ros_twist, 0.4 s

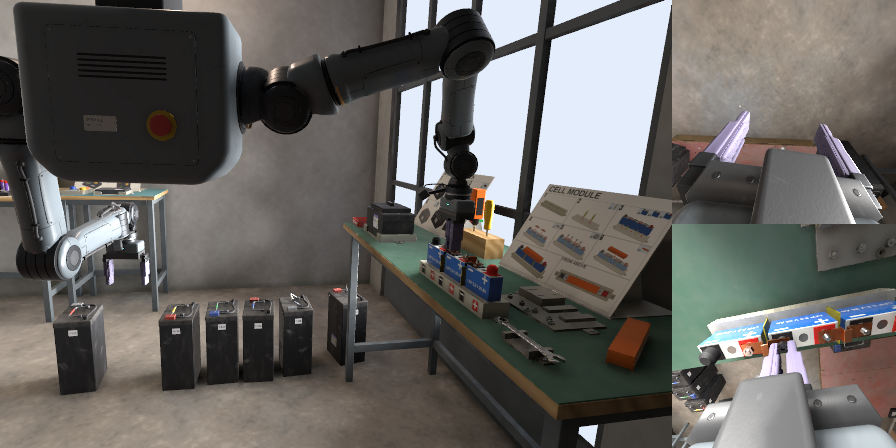R 229 -671 936, 0 0 -100, -99 -14 0, 12. L 454 259 751, 0 0 -100, 0 -100 0, 94. Base. Camera -770 -295 1175, 98 -7 -19, -6 -100 3

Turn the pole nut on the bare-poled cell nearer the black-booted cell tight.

right_twist: {linear: {x: 0.000, y: 0.001, z: 0.004}, angular: {x: 0.00, y: 0.00, z: -0.01}}
right_gripper: {position: 0.027}
left_twist: {linear: {x: 0.000, y: 0.000, z: 0.000}, angular: {x: 0.00, y: 0.00, z: 0.00}}
left_gripper: {position: 0.094}
cmd_vel: {linear: {x: 0.000, y: 0.000}, angular: {z: 0.000}}
